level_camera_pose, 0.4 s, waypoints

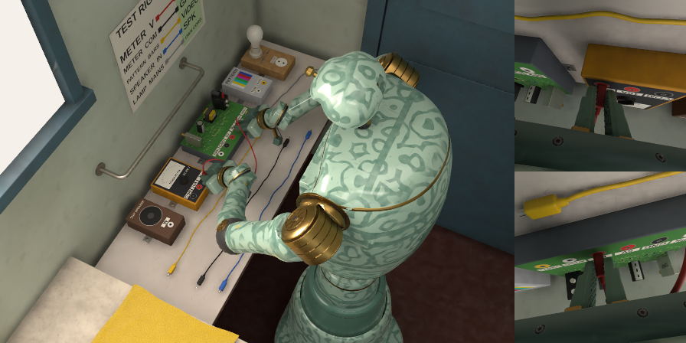R -110 1620 1299, -68 64 34, -45 0 -89, 12. L -213 1618 1094, -58 65 49, -64 1 -77, 12. Base. Camera 1684, -3 82 56, 100 3 0
R472905575432564534455500411012 L447905524442565549436501423012 B500500500

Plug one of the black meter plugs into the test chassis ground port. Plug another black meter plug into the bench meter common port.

R473904575431564535455500411022 L447904523442565549436501423022 B500501500
